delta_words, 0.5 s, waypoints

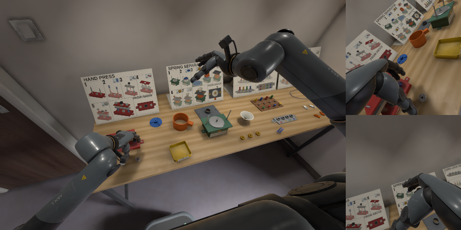R 94 239 462, -70 64 31, 31 -12 94, 96, tips 17 -13 122, 29 106 123, 6 107 125, -18 107 121. L -190 533 286, 1 100 1, -27 1 -96, 78, tips 16 1 125, 28 -94 125, 6 -92 124, -13 -40 66. Base. Head -14 47. Camera 656, 0 73 68, 100 0 0

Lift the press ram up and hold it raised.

R right 0 L left 61 up 55 away 59 ccw 23 close 18t500490500i499512500m500511500r500499499 B500500500 E501500
